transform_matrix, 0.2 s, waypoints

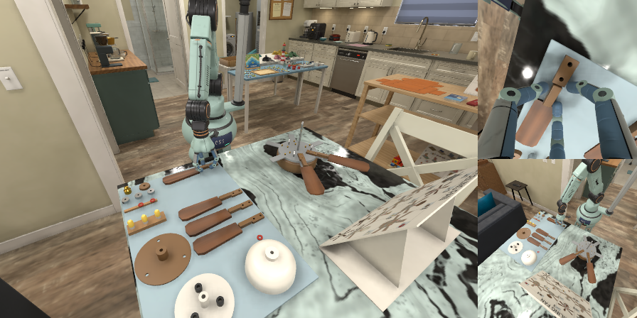R 326 -217 25, 1 0 -100, 100 -8 1, 34, tips 0 -25 147, 22 13 146, -22 12 146. Base. Camera 1032 -483 574, -70 43 -57, 53 85 0
matrix: 0.080 0.997 0.006 0.326 0.997 -0.080 0.002 -0.217 0.002 0.006 -1.000 0.025; gripper: 0.034; thumb: 0.000 -0.025 0.147; index: 0.022 0.013 0.146; middle: -0.022 0.012 0.146
base: 0.000 0.000 0.000

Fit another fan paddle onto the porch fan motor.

matrix: 0.079 0.997 0.008 0.326 0.997 -0.079 0.001 -0.217 0.001 0.008 -1.000 0.021; index: 0.020 0.012 0.146; middle: -0.023 0.013 0.147
